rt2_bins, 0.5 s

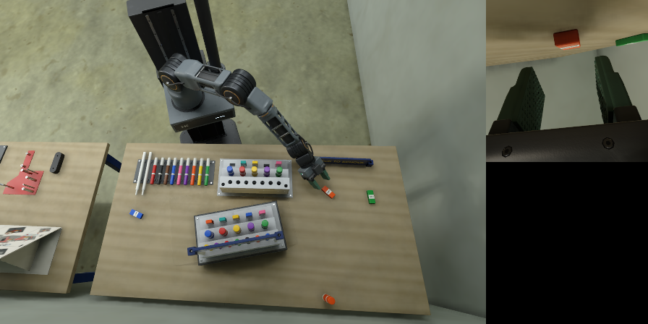R 598 464 911, 72 39 -58, -47 88 0, 50. Base. Camera 834 122 1934, -38 4 -92, 26 96 -6

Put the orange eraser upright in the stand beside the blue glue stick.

0 149 142 110 129 127 128 161 128 128 128
